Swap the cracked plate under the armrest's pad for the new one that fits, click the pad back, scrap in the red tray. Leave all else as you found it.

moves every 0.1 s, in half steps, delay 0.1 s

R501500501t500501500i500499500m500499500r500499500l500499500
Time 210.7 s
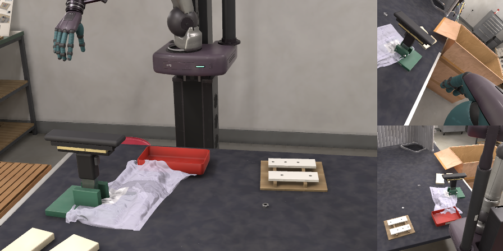C521 R401603707500600500474500404096t515488623i521606624m504606625r487607622l472604602e475505760

R503502491t500512501i500488501m500488500r500488500l500491505
R506506476t500511501i500487501l500492504
R513510449t500508501i500494501m500489500r500489500
R519516422t500504500i500497500r500496500l501496502
R524522399500502500500t500506501i500497500m500499500
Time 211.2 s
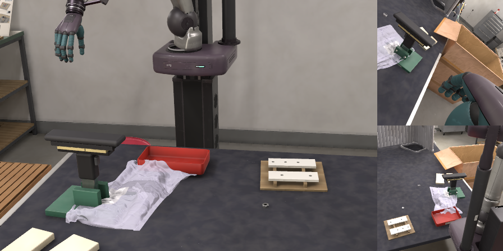C521 R402605700500600500474500404080t515499624i521595626m504593625r488593622l473593608e473506758

R527526385t500517501i500491500m500498500
R528526378t500506500i500499500m500498500
R528526375499502501500t500496499i500502500m500499500
R529526373
R531526375m500501500
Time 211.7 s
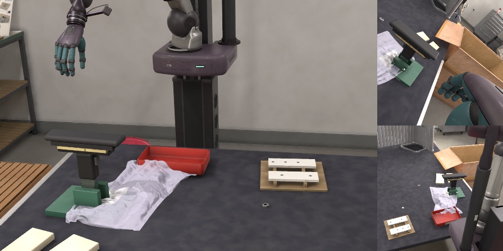C521 R408611674500600501472501404073t515504624i521592626m504592625r488593622l473594607e467509748

R529526376
R529526376499502501500
R529526376
R529526376
R529526376497502500500
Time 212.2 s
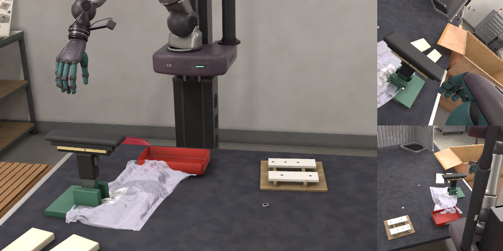C521 R413617647500600501471501404076t515501624i521592626m504592625r488593622l473594607e464516732

R529528376
R529528376
R529528376500502500500
R528526380
R525524386
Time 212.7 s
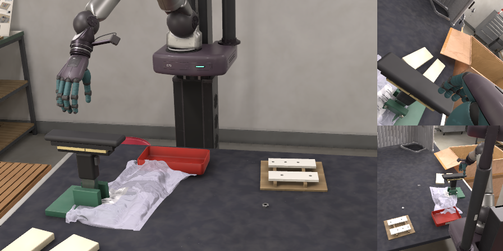C521 R419623620501600501470501405076t515501624i521592626m504592625r488593622l473594607e466528712

R522520405499502501500
R517514427
R510508457
R505502480
hold
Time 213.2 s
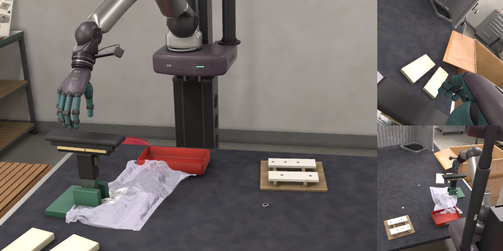C521 R422626605500600501469501405076t515501624i521592626m504592625r488593622l473594607e468537701

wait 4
R499498504
hold
hold
hold
R499514504
R497532506
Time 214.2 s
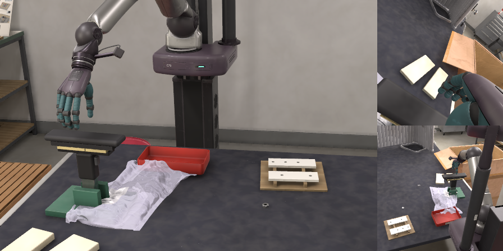C521 R422627605500600500469500405076t515501624i521592626m504592625r488593622l473594607e468537701

R499552507499498499500
R497560506
R499558504
R499548504
R500528503
